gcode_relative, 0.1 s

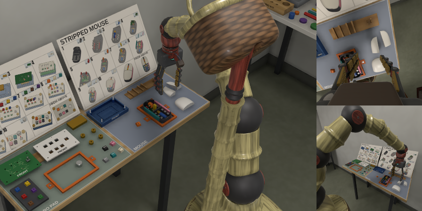R 640 -168 73, -2 -2 -100, -8 -100 2, 73. Base. Camera -541 790 1327, 59 -46 -67, -57 -82 6

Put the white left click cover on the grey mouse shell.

G91 G1 X3.0 Y-2.4 Z-0.6 A0.2 B-0.1 C8.3 S73.3
